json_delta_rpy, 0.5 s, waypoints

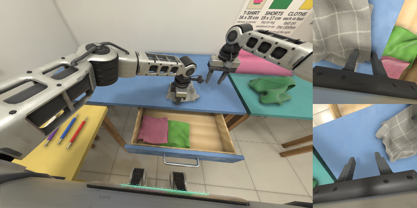R 560 -249 878, -1 1 -100, 7 100 0, 50. L 490 -76 794, 6 -1 -100, -100 1 -6, 34. Base. Head 5 52. Camera 114 6 1227, 61 5 -79, 9 -100 0

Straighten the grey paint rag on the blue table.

{"right": {"position": {"x": 0.4, "y": 0.0, "z": -0.6}, "rotation": {"roll": 0.0, "pitch": 0.1, "yaw": 0.0}}, "left": {"position": {"x": 10.8, "y": 0.2, "z": -2.8}, "rotation": {"roll": 0.1, "pitch": -2.6, "yaw": 0.0}, "grip": 0.09}, "base": {"forward": 0.6, "left": 0.2, "turn_left": 0.0}}
